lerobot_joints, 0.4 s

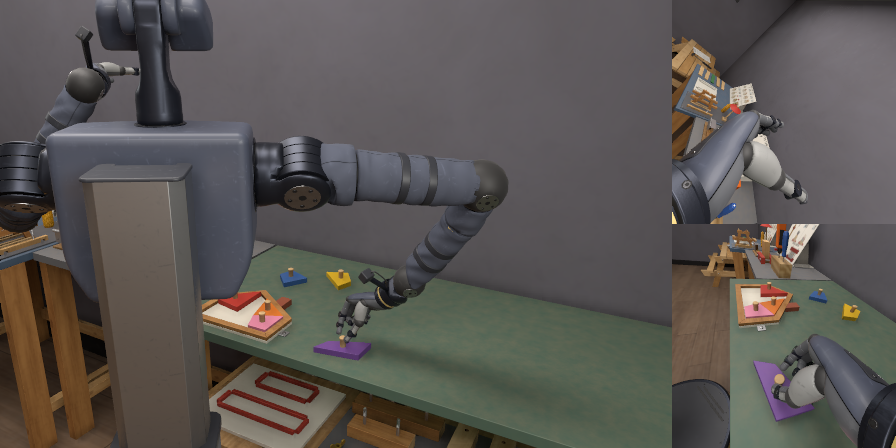R joints 36 87 -95 107 8 15 80, 305 -329 850, -14 45 -88, 93 36 3, 12, tips 15 28 125, 15 67 126, 6 43 74, -10 41 66, -21 39 59. L joints 59 29 -21 129 9 -89 123, 573 187 1445, 82 -57 2, -57 -82 -2, 96, tips 15 12 123, 21 -106 124, 4 -106 125, -13 -107 122, -28 -104 102. Torso joints 798. Base. Camera -853 -199 1515, 94 -9 -32, -9 -100 1
{"right_j1.pos": 35.6, "right_j2.pos": 87.3, "right_j3.pos": -94.9, "right_j4.pos": 107.2, "right_j5.pos": 7.9, "right_j6.pos": 15.4, "right_j7.pos": 80.0, "right_grip.pos": 13, "right_thumb_x.pos": 15.0, "right_thumb_y.pos": 28.1, "right_thumb_z.pos": 124.7, "right_index_x.pos": 15.0, "right_index_y.pos": 67.3, "right_index_z.pos": 125.7, "right_middle_x.pos": 6.1, "right_middle_y.pos": 43.4, "right_middle_z.pos": 73.8, "right_ring_x.pos": -9.6, "right_ring_y.pos": 40.7, "right_ring_z.pos": 66.4, "right_little_x.pos": -21.1, "right_little_y.pos": 38.6, "right_little_z.pos": 59.2, "left_j1.pos": 59.1, "left_j2.pos": 29.1, "left_j3.pos": -21.2, "left_j4.pos": 129.2, "left_j5.pos": 8.9, "left_j6.pos": -89.2, "left_j7.pos": 122.9, "left_grip.pos": 100, "left_thumb_x.pos": 15.0, "left_thumb_y.pos": 12.0, "left_thumb_z.pos": 123.1, "left_index_x.pos": 21.1, "left_index_y.pos": -105.6, "left_index_z.pos": 124.2, "left_middle_x.pos": 4.0, "left_middle_y.pos": -106.2, "left_middle_z.pos": 125.3, "left_ring_x.pos": -12.6, "left_ring_y.pos": -106.9, "left_ring_z.pos": 121.5, "left_little_x.pos": -28.2, "left_little_y.pos": -104.4, "left_little_z.pos": 102.2, "t1.pos": 798.2, "forward.pos": 0.0, "left.pos": 0.0, "turn_left.pos": 0.0}

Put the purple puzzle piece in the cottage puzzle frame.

{"right_j1.pos": 33.8, "right_j2.pos": 85.3, "right_j3.pos": -94.4, "right_j4.pos": 104.9, "right_j5.pos": 11.7, "right_j6.pos": 15.8, "right_j7.pos": 75.8, "right_grip.pos": 0, "right_thumb_x.pos": 15.1, "right_thumb_y.pos": 36.1, "right_thumb_z.pos": 124.8, "right_index_x.pos": 16.1, "right_index_y.pos": 56.0, "right_index_z.pos": 126.0, "right_middle_x.pos": 5.7, "right_middle_y.pos": 43.7, "right_middle_z.pos": 74.2, "right_ring_x.pos": -9.6, "right_ring_y.pos": 40.7, "right_ring_z.pos": 65.8, "right_little_x.pos": -20.8, "right_little_y.pos": 38.6, "right_little_z.pos": 59.2, "left_j1.pos": 59.1, "left_j2.pos": 29.1, "left_j3.pos": -21.2, "left_j4.pos": 129.2, "left_j5.pos": 8.9, "left_j6.pos": -89.2, "left_j7.pos": 122.9, "left_grip.pos": 100, "left_thumb_x.pos": 15.0, "left_thumb_y.pos": 11.9, "left_thumb_z.pos": 123.1, "left_index_x.pos": 21.1, "left_index_y.pos": -105.6, "left_index_z.pos": 124.2, "left_middle_x.pos": 4.0, "left_middle_y.pos": -106.2, "left_middle_z.pos": 125.3, "left_ring_x.pos": -12.6, "left_ring_y.pos": -106.9, "left_ring_z.pos": 121.5, "left_little_x.pos": -28.2, "left_little_y.pos": -104.4, "left_little_z.pos": 102.2, "t1.pos": 798.2, "forward.pos": 0.1, "left.pos": 0.0, "turn_left.pos": 0.0}
